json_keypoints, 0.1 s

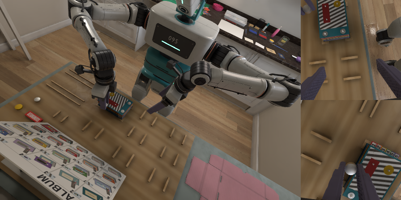R 496 -119 98, 0 -1 -100, -95 -31 0, 24. L 382 82 163, 0 -34 -94, -100 0 1, 109. Camera 793 135 684, -61 -12 -78, -47 86 23
{"right": {"points": [495.5, -117.9, 217.8, 516.9, -112.3, 97.8, 475.3, -126.0, 97.8]}, "left": {"points": [382.4, 123.4, 275.5, 317.4, 81.9, 163.2, 446.4, 82.3, 162.5]}}

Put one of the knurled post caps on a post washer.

{"right": {"points": [472.1, -74.3, 223.8, 480.6, -70.6, 103.7, 462.4, -79.0, 103.9]}, "left": {"points": [382.5, 123.0, 276.1, 317.5, 81.4, 163.8, 446.5, 81.9, 163.1]}}
